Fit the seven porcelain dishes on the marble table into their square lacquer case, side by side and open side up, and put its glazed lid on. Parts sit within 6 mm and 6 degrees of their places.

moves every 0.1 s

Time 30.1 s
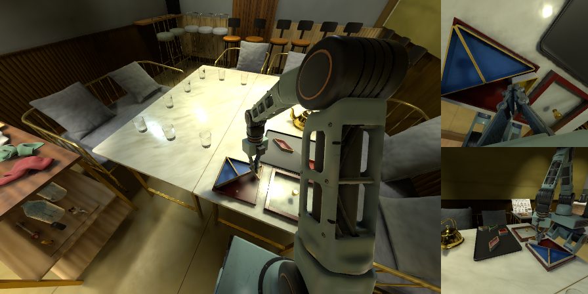C548 R544656343512597478591499542002e544525298

R500515501
R501512501
R502508502
R502504501
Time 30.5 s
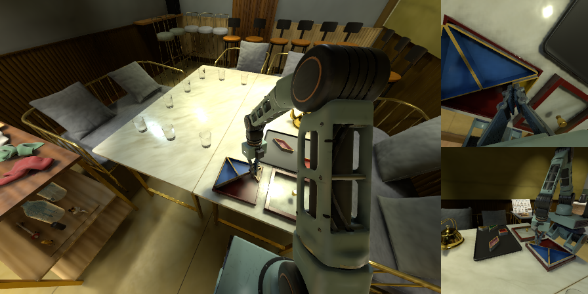C548 R544662343512597478591499542002e544528301

R501502500
hold
hold
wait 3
R500501500500500499516
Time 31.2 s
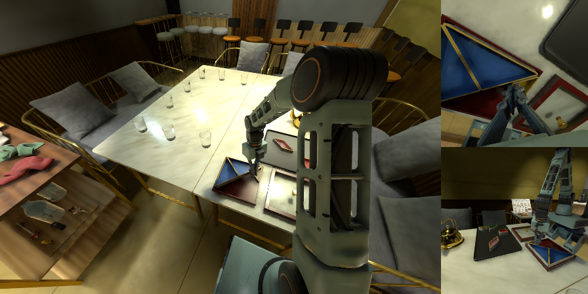C548 R544662343512597478591499542002e544528301

hold
R500500500
hold
hold
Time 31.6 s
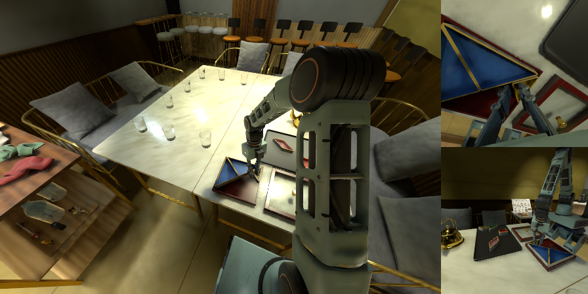C548 R545662343513597478591498542022e544528301

hold
R500497500
R500490500
R503483501
R509479502500501501500
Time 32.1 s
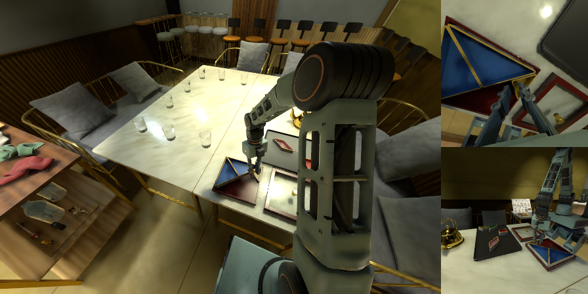C548 R545658343513597478591498542022e544526299

R520480506501504501500
R534486509502509501500
R542492512503513502500
R546496513505518502500
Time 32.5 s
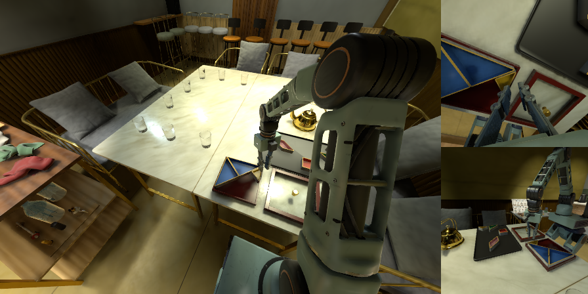C548 R558652347508598480595499531022e551524296

R546499513507521502500
R545500513507522501500
R545500513507523501500
R546500513508524500500
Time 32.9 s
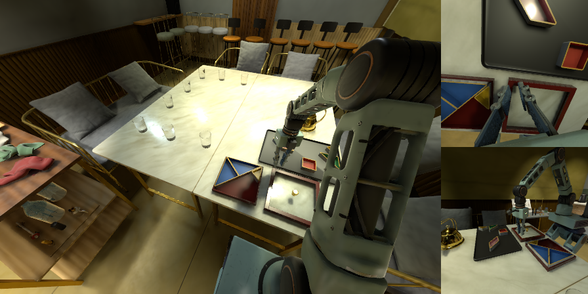C548 R575651352501599487600499502022e560525295

R547500513508522499500
R547500513507520499500
R546501513505516499500
R545501512504511499500
